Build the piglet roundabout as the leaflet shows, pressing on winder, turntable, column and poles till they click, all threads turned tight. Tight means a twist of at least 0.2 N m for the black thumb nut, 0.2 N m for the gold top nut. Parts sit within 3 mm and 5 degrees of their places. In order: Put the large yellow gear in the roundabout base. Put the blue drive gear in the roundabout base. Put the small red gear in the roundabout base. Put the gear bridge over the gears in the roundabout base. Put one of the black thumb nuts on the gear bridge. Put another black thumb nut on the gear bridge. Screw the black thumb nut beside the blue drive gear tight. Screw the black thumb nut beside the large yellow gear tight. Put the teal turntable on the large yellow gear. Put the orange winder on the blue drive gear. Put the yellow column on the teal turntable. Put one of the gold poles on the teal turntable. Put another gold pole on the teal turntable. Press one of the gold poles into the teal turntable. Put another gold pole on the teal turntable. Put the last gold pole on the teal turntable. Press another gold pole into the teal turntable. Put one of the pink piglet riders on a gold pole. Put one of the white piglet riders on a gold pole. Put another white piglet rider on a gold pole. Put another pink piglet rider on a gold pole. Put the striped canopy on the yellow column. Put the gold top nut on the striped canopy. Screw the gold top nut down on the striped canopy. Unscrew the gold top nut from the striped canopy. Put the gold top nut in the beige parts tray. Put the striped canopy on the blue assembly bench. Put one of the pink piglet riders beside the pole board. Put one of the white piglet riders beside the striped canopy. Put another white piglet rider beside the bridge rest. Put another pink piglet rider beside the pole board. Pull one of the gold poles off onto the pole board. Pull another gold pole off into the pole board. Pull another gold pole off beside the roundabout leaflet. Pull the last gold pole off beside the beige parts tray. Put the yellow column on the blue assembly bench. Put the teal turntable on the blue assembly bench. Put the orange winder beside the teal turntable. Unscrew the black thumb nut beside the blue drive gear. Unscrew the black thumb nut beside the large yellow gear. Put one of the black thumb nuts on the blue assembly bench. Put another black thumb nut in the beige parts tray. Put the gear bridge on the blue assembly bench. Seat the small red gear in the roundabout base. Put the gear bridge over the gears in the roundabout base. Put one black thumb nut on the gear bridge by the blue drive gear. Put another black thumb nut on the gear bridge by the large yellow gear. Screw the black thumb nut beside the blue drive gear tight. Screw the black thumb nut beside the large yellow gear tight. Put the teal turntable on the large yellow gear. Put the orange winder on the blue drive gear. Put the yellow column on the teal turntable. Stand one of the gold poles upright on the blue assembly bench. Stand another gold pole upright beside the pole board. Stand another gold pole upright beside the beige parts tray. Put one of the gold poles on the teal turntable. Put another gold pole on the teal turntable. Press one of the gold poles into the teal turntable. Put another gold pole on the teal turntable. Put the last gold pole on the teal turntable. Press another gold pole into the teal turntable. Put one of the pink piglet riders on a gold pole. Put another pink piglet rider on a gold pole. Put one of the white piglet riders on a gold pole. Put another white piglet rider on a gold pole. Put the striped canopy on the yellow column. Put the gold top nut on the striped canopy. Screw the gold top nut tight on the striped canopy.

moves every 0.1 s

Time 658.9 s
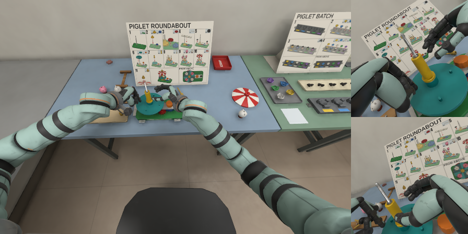C557 R479597341408534519520500598036t513515605i520564606m506564606e566612265 L460605339530592524489528405000t518463568i515460604m505463562e382581264 E501546

hold
hold
hold
R490502501t500502500i500498500m500498500e497496506 L501505500
R481506502501500501500e493493511 L501511501
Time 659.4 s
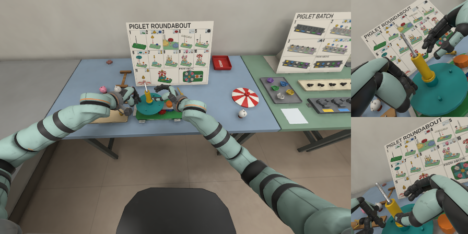C557 R477598342408534519520500598036t513515605i520563606m506563606e565612266 L460606339530592524489528405000t518463568i515460604m505463562e383582264 E501546

R481506502e494493512 L501512502500501501500
R486504502e496493511 L501510501
R493501501 L501506500
L501503499
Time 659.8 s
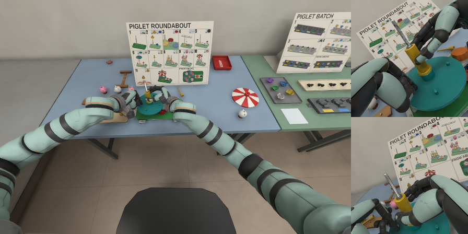C557 R471600343408533519520499598032t513517605i520562606m506562606e563610269 L460611340530593523488528405000t518463568i515460604m505463562e384584264 E501546

L501501499
hold
hold
Rt500503500i500496500m500496500
Rt500505500i500494500m500494500
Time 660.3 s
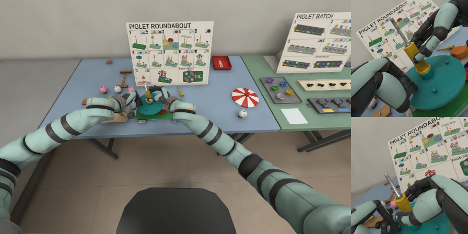C557 R471600343408533519520499598031t513517605i520561606m506561606e563610270 L460612340530593523488528405000t518463568i515460604m505463562e384584264 E501546

Rt500505500i500493500m500494500
Rt500505500i500493500m500494500
Rt499505500i500493500m500494500 Li500498501
Rt499505500i500493500m500493500
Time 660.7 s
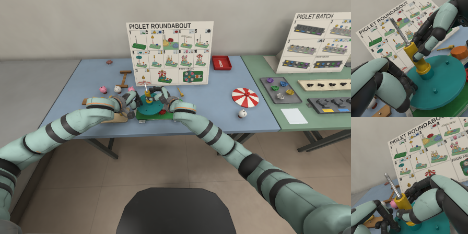C557 R471600343408533519520499598019t513523605i521553606m506554606e563610270 L460612340530593523488528405000t518463568i515460604m505463562e384584264 E501546

Rt500507498i499495498m500495498
Rt502522492i497489495m499489494
Rt504534483i496482492m498483490
Rt505537480i497481491m498482489
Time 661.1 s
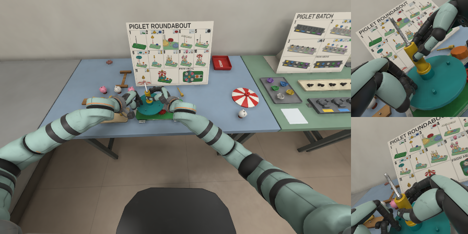C557 R471600343408533519520499598015t513525604i519552605m505552605e563610270 L460612340530593523488528405000t518463568i515458605m505463562e384584263 E501546

Rt505537480i497479491m499481490 Li500501500
hold
Li500502499
R500497498t504537480 L501500498
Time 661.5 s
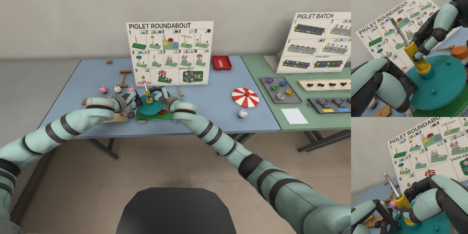C557 R471601343408534519520500598014t514525604i522551605m509552605e563610269 L460612340530593523488528405000t518463568i515460605m505463562e384584263 E501546

L502503499i499500500
L502504499i499500500
L501506499
Li499499500
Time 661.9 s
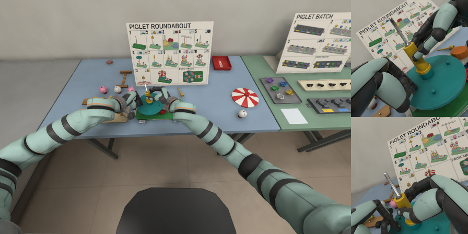C557 R471601343408534519520500598014t514525604i521551606m510552605e563610270 L460612340530592524488529405000t518463568i515461604m505463562e384585264 E501546

Rt505536480m494480489 L502506499
Li499498500
Li499499500
hold
R500498499
R500497499
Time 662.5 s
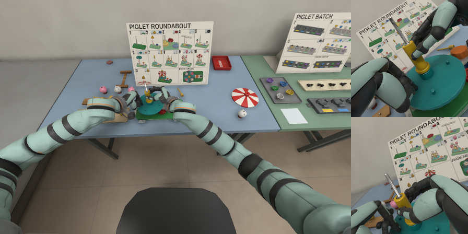C557 R471600343408533519520499598014t514526604i521552606m508552605e563610270 L460612341530592524488529405000t518463568i515461604m505463562e384585264 E501546

R500496499
R500495499e504495507
R500494499e505494508
R500494499e502497504
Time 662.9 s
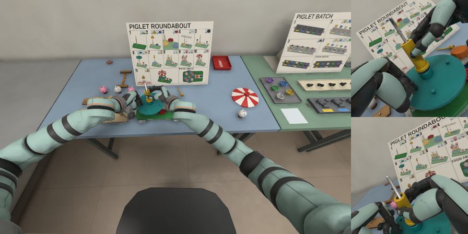C557 R471599343408534519520499598014t514526604i521552606m508552605e564608272 L460612340530592524488529405000t518463568i515461604m505463562e384585264 E501546

R500495499e500498502
R500496499e500499501
Re500499501
hold
hold
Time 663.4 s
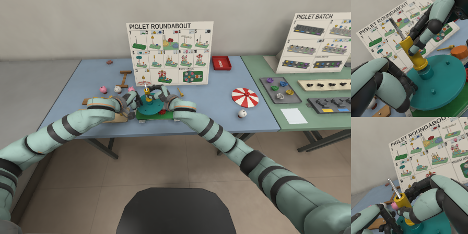C557 R471598343408534519520499598014t514526604i521552606m508552605e564608272 L460612341530592524488529405000t518463568i515461604m505463562e384585264 E501546

Rt505531485i496482493m496482491 L501502498i499498500
R500497499t505527488i496485494m496484492 L501497498
R500492499t504524490i496486494m496486493 L500491498i499498500
R500487499t503522491i496487495m497487494 L499484498
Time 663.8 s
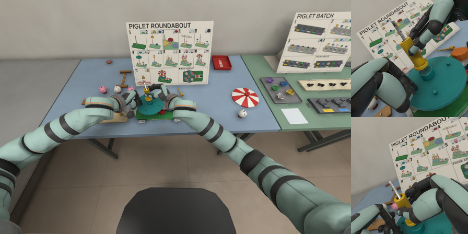C557 R470596343408534519520499598015t514525604i520552606m505552605e564607272 L460610339530593523488528405000t518463568i515461604m505463562e384584263 E501546

R501480498t503520493i498488496m499489496 L499481497i500499500
R501474498t504520493i498489496m500491496 L499482497
R501471498t503519493 L500489498i500499500
R501471498t503518494i498490497m500491496 L501495499i500499500
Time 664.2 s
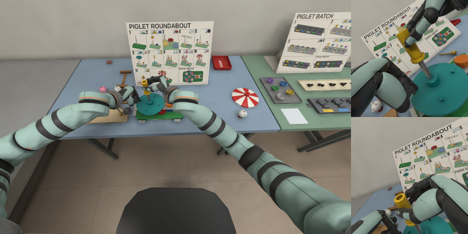C557 R471585343408533519520499598015t514524604i520551606m505552605e563605275 L460605339530593523488528405000t518463568i515462604m505463562e382581265 E501546

R500471499 Li500499500
R500472499m499492497 Li500499500
R501473499t502518495e498487514 Li499500500
R502474499 Li499500500
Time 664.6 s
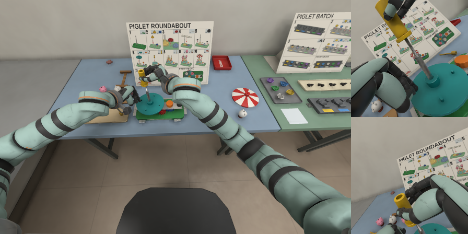C557 R471574343408534519520499598015t515524605i520552606m505552605e561600281 L460604339530593523488528405000t518463568i515462604m505463562e382580265 E501546

R502484499 Li500499501
R501494499 Li500498501
hold
Rt501518494m500494498
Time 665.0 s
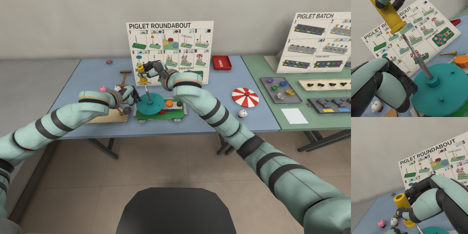C557 R471571343408533519520499598015t515524605i520552606m505551605e561598282 L460604339530593523488528405000t518463568i515460605m505463562e382580265 E501546

R502498499
R506493498500501500500
R513491497500502500500
R525504496501505500500
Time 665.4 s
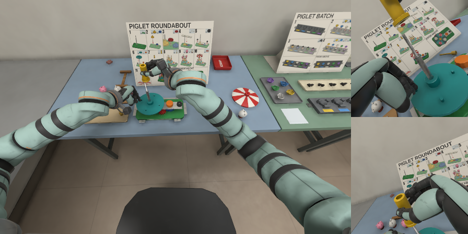C557 R475569342408534522523499597015t515524605i520552606m505552606e562598282 L460604339530593523488528405000t518463568i515460605m505463562e382580265 E501546

R537521495501508500500
R542528494501509500500t500517494m500493497e528523470
R542529493502510500500e528520468
R542530494502510500500
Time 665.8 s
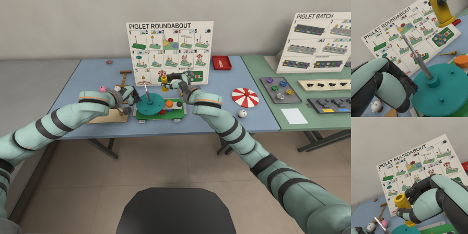C557 R493582341412533535536497593015t514524605i520551606m505552606e573608270 L460605339530593523488528405000t518463568i515460605m505463562e382580265 E501546

R541531494501509500500 L500499499
R541530494501509500500
R542530494502510499500i498491497e522511463
R541530494502510499500e521509464
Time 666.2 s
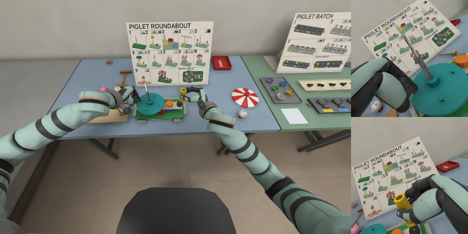C557 R511596339419533548549495587015t513524604i520551606m505552606e583614253 L459605339530593523488528405000t518463568i515460605m505463562e382580265 E501546

R541529494501509500500
R541529494501509500500
R539529495502509500500
R530527496502507500500e503504472
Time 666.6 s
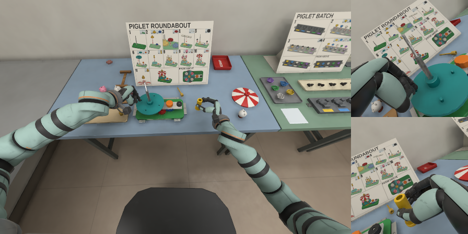C557 R529609337426532559560493580015t513524604i520551606m505552606e589617237 L459604339530593523488528405000t518463568i515460605m505463562e382580265 E501546

R519523497501505500500e500503481
R509514498500503500500e498502491
hold
hold
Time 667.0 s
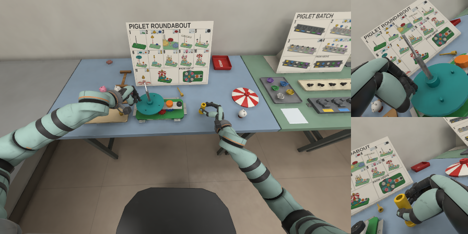C557 R532615337428531562563493577015t513524604i520551606m505552606e589618231 L459605339530593523488528405000t518463568i515460605m505463562e382580265 E501546

hold
hold
hold
R499498499
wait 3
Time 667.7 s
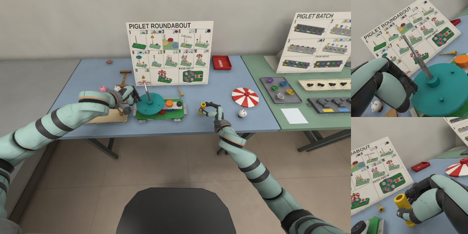C557 R532614337428531562563493577015t513524604i520551606m505552606e589618231 L459605339530593523488528405000t518463568i515460605m505463562e382580265 E501546

R501503500499496501500
R501507501498492501500
R501508501497492501500
R502507501498493501500
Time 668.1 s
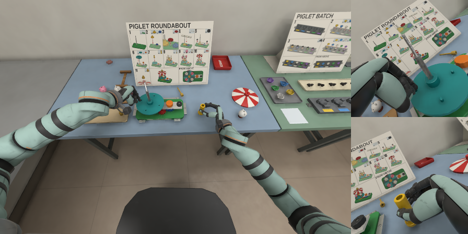C557 R532617337422532554556496583015t513524604i520551606m505552606e595615234 L459605339530593523488528405000t518463568i515460605m505463562e382580265 E501546

R502505500499496501500
R500504499
R500502499
hold
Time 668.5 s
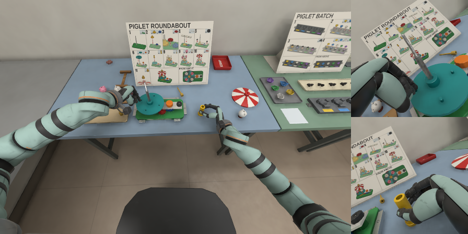C557 R532619337420532551553497585015t514524604i520551606m505552606e597614235 L459604339530593523488528405000t518463568i515460605m505463562e382580265 E501546

hold
Rt500513497i499493498m499495498 L495501505498504499500
R500499499t500504499i500498499m500498499 L490503510496509497500
Rt500499500i500501500m500501500 L487505513495512496500
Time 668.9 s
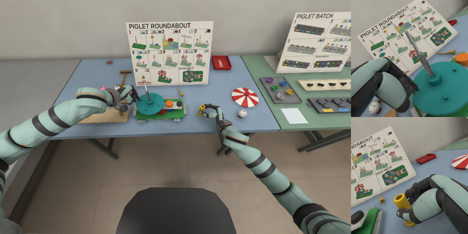C557 R532619338420532551553497585016t514523605i520552606m505552606e597614235 L457606342533593518482525405000t518463568i515460605m505463562e380577265 E501546

R500498499t500499500i500501500m500501500 L484505515494513496500
Rt500498500i500502500m500502500 L483505516494513495500
R502497498t500498500i500502500m500502500 L483505517494513495500
R510491493t500495500i499507500m500506500 L485508516494513496500
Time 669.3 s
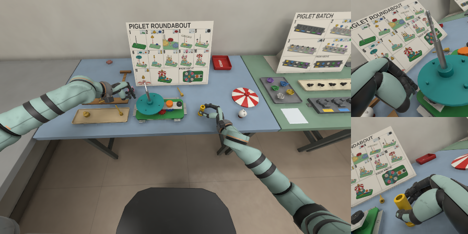C557 R532619337420532551553497585021t514521605i520554606m505554606e597613235 L451609348541591502465518408000t518463568i515460605m505463562e379569268 E501546

R517485488500499500500t500490500i500512500m500511500 L490511513495512496500
R511483490500495497500t499492500m500511500 L500515506498507497500
R499485494501491494500i500507499m500507499 L507516500500503499500
R486488500501488492500 L505510499
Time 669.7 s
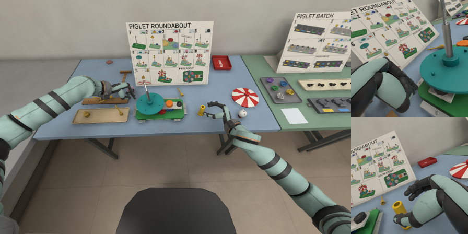C557 R536613333419536546547494588040t513513605i520565606m505565606e607607235 L449616352545589493455516412000t518463568i515460605m505463562e383573271 E501546

R477490505501486490500e515475539 L502503499500500500500
R474491506501486490500e511473543
R474492506500486490500e507472543
R474492506500485489500
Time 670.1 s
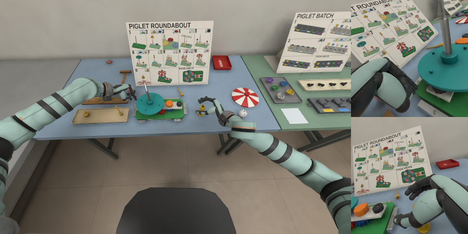C557 R525610335417548529527488596042t513512605i520566605m505566605e611596252 L450617352545589493455516412000t518463568i515460605m505463562e383574271 E501546

R474491506501485489500
R473491506501485489500
R473491506500485489500
R473491506500486489500
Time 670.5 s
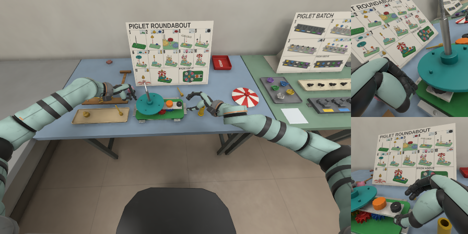C557 R513608338421561512502484599042t513512605i520566605m505566605e609583270 L450617352545589493455516412000t518463568i515460605m505463562e383574271 E501546

R473491506501486489500
R473491506501485490500
R473491505500485490500e477456537
R473492505500486489500e473454535
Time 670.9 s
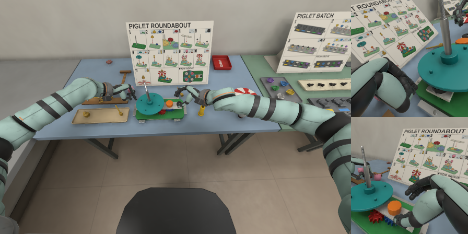C557 R501605340431572496478485596042t513512605i520566605m505566605e602567286 L450617352545589493455516412000t518463568i515460605m505463562e383574271 E501546

R473492505501486489500e468453531
R472491505501486489500e463452528
R472491505501486489500e457450524
R473492505501486489500e453454519
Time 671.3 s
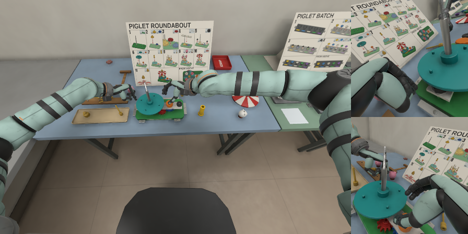C557 R489603343446583483456489589042t513512605i520566605m505566605e586547298 L450617352545589493455516412000t518463568i515460605m505463562e383574271 E501546

R474490507501487489500e456471513
R473490506501486489500e462495509
R473492503501486490500
R478498500500489492500
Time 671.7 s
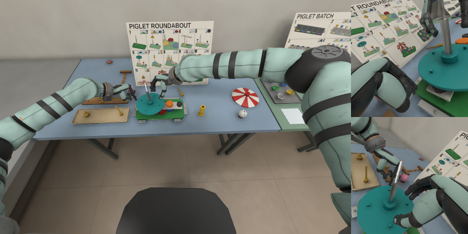C557 R478601346465590475437497577042t513512605i520566605m505566605e569541302 L450617352545589493455516412000t518463568i515460605m505463562e383574271 E501546

R483503498500492495500
R491502498501496498500
hold
R501498498
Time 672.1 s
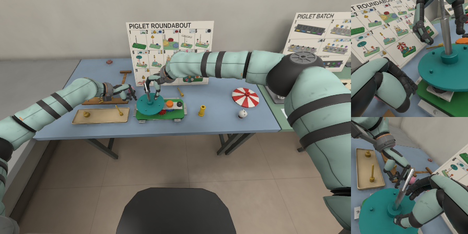C557 R473602345472592473431500572042t513512605i520566605m505566605e563544303 L450617352545589493455516412000t518463568i515460605m505463562e384574271 E501546

hold
hold
hold
R497509496t500501499i500499500m500499500 L503504498
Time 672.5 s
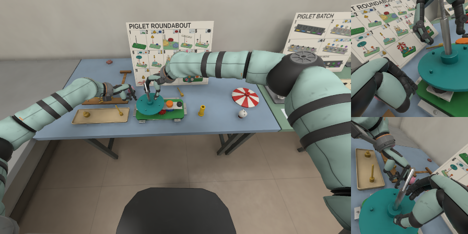C557 R473602345471592473431500573042t513512605i520566605m505566605e563544303 L450617352545589493455516412000t518463568i515460605m505463562e383574271 E501546

R494519494 L506509498
R495519494t500501500 L506509499
R496514494 L505507499
R498506496 L503504498
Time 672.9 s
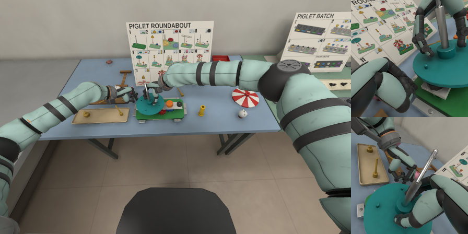C557 R470610343471592473431500573040t513513604i520566605m505565605e560548303 L452622351545589493455516412000t518463568i515460605m505463562e385576271 E501546

L503502498
hold
R501499498 L501499499
Rm500500501
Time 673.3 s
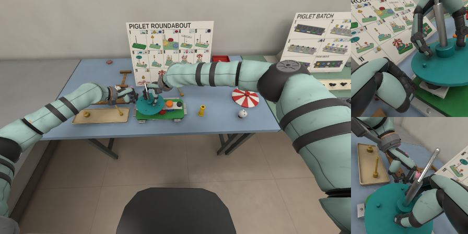C557 R470610343471592473431500573040t513513605i520566605m505565605e560549303 L452622351545589493455516412000t518463568i515460605m505463562e385577271 E501546

hold
Rt500503500i500498500m500498500
Rt500505500i500495500m500495500
Rt500505500m500495500
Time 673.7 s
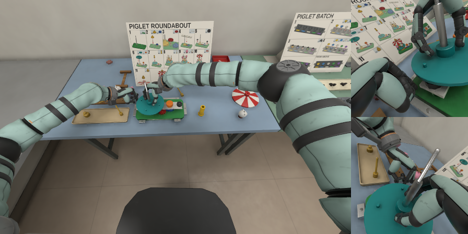C557 R470610343471592473431500573035t513516605i520563605m506563605e560549303 L452622351545589493455516412000t518463568i515460605m505463562e385577271 E501546

Rt500505500i500496500m500495500
Rt500504500i500496500m500495500
Rt500504500i500496500m500495500
Rt500499500i500496500m500495500
Rt500499500i500496501m499494500
